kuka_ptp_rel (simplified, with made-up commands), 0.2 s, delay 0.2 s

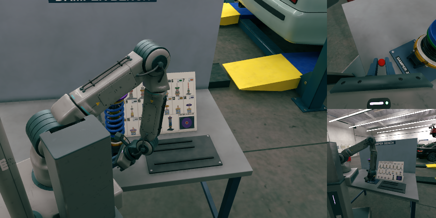R joints 92 60 -5 129 54 42 -14, 140 -225 68, 53 46 -71, 66 -75 0, 20. Torso joints 589. Base. Camera -647 177 1053, 60 -51 -62, -61 -79 6

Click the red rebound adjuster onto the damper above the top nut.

PTP_REL {A1 -1.91, A2 -7.11, A3 -2.66, A4 1.30, A5 -4.52, A6 5.03, A7 4.31}
GRIP(10.5)
